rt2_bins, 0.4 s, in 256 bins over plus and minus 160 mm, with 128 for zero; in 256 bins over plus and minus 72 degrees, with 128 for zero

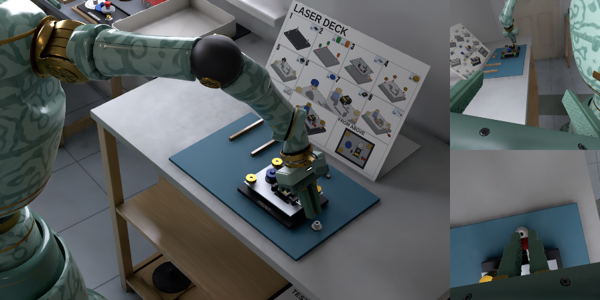R 149 -731 61, -21 -37 -91, -87 49 0, 11. L 392 42 256, -40 -89 -22, -80 45 -39, 110. Base. Camera -965 -903 1195, 72 24 -65, 32 -95 0

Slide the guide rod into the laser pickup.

0 132 135 127 128 128 128 255 128 128 128 128 128 128 0 128 128 128
